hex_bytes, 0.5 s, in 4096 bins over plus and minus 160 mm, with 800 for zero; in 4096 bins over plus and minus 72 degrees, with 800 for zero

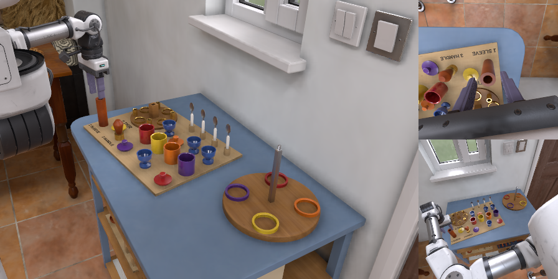R -352 511 1133, 1 100 -1, -69 1 72, 45. Base. Camera 644, 2 51 86, 100 -3 0

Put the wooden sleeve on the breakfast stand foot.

7B07F38D3800800800CEC800800800
